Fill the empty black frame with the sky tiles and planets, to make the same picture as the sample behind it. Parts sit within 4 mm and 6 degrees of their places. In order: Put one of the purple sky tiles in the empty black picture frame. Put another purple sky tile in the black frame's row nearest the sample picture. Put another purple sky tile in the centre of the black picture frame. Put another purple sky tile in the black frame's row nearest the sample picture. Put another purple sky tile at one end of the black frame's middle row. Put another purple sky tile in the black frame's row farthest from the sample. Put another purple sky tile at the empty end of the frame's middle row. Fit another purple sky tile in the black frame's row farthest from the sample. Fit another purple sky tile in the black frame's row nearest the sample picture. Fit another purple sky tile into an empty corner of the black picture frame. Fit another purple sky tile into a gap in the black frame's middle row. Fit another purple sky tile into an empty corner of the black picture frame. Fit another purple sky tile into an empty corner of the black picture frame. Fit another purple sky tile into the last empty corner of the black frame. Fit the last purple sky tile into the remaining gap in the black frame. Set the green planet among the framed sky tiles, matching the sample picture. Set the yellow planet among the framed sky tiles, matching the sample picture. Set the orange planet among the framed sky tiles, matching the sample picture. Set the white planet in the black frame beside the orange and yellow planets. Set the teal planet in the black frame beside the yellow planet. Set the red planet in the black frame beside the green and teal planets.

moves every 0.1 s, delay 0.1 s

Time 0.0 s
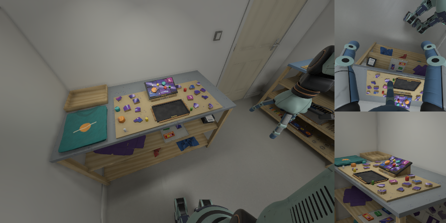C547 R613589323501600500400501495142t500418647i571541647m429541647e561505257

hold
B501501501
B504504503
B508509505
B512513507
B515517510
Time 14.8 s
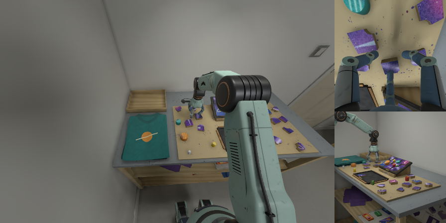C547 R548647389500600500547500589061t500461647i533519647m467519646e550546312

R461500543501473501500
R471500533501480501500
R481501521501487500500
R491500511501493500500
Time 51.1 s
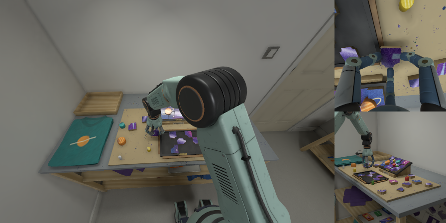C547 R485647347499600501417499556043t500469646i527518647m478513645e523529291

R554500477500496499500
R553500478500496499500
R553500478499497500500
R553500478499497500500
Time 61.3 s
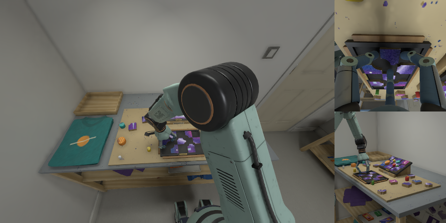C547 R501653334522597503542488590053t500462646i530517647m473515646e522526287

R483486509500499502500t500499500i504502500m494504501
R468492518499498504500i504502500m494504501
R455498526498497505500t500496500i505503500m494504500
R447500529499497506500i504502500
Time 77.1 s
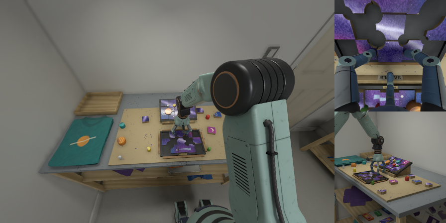C547 R523651352500600500411500545072t500455647i538522647m463521646e539527295

R508482500500503500500
R518480501500508500500
R533485504500516500500
R547492507500522500500
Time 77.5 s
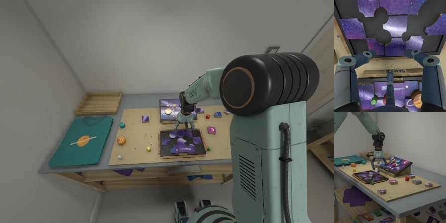C547 R528644353500600500415500553072t500456647i538522647m462522647e542523291

R555497511500525500500
R556499516500527500500
R553500523500527499500
R549500529500526499500
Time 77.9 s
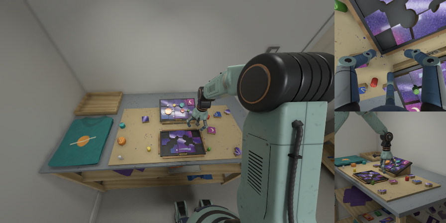C547 R552642358499600500442499581072t500456647i538522647m462522647e551523292

R543501537500527499500
R536501545500527499500
R525501552501527499500
R516502555501527499500
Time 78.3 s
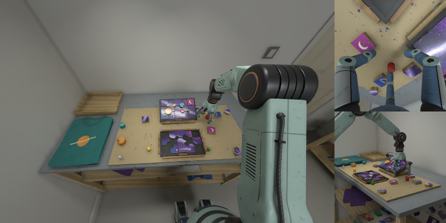C547 R569642376500600500478500598072t500456647i538522647m462522647e559532301

R507507556501526499500
R501511553501524500500
R497511540501517500500
R496508525501511500500
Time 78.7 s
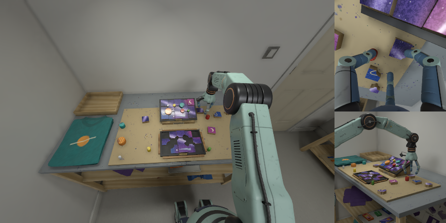C547 R573645398500600500516500599072t500456647i538522647m462522647e562553315

R497504511
hold
R499500501501500499500
hold
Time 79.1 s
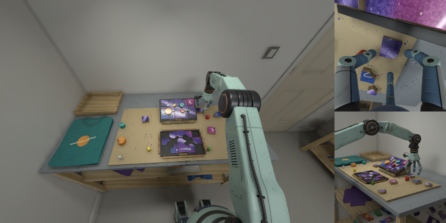C547 R572647403500600500522500597072t500456647i538522647m462522647e562562319

hold
R501505499
R503511499
R502513499
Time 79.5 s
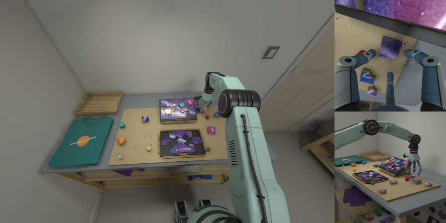C547 R572648403501600501523499597072t500456647i538522647m462522647e562562319

R501512500t500501500i499499500m501499500
R500509500t500505499i495497499m505497499
R500506500t500505500i496497500
Rt500503500i498499500m502499500
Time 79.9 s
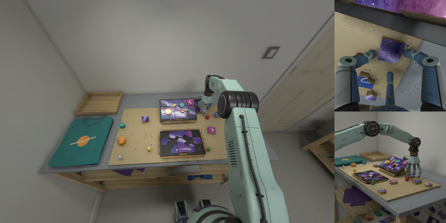C547 R572653403501600501523499597067t500458647i536521647m465520647e562564320

Rt500504499i496498499m505498499
Rt500505500i496498500m504498500
Rt500505500i496498500
Rt500499500i501500500m503498500
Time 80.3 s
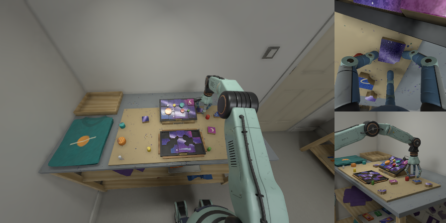C547 R572653403501600501523499597058t500463646i533519646m469518646e562564320

Rt500501500i498498500m501499500
Rt500503499i496497499m503498499
hold
Rt500504499i495497499
R500499500m502499500
R500494500i496496499
